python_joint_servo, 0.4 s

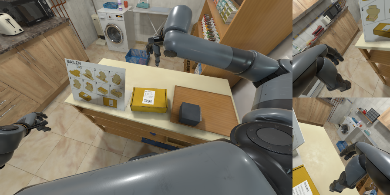R joints 55 71 -43 128 57 -76 58, 574 -148 1176, 9 2 -100, 98 17 9, 81, tips 17 -2 124, 28 96 125, 6 95 125, -17 95 121. L joints 10 121 -66 128 -10 -34 138, 419 482 963, 15 8 -98, -85 -49 -17, 60, tips 17 -8 124, 27 -85 125, 6 -85 125, -16 -86 121. Torso joints 733. Base. Head -12 55. Camera 121 -14 1477, 56 -12 -82, -21 -98 0
right.servo_j([0.965, 1.247, -0.754, 2.234, 0.989, -1.323, 1.020])
right.gripper.move(0.081)
right.move_thumb(0.017, -0.002, 0.124)
right.move_index(0.028, 0.096, 0.125)
right.move_middle(0.006, 0.095, 0.125)
right.move_ring(-0.017, 0.095, 0.121)
left.servo_j([0.174, 2.112, -1.154, 2.227, -0.182, -0.601, 2.414])
left.gripper.move(0.060)
left.move_thumb(0.017, -0.008, 0.124)
left.move_index(0.027, -0.085, 0.125)
left.move_middle(0.006, -0.085, 0.125)
left.move_ring(-0.016, -0.086, 0.121)
torso.move(0.733)
base.move(0.000, 0.000, 0.000)
head.move(-0.209, 0.959)

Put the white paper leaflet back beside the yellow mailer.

right.servo_j([0.962, 1.251, -0.752, 2.234, 0.990, -1.320, 1.019])
right.move_index(0.028, 0.095, 0.125)
right.move_middle(0.006, 0.096, 0.124)
left.move_index(0.027, -0.085, 0.124)
left.move_middle(0.006, -0.086, 0.125)
head.move(-0.212, 0.957)
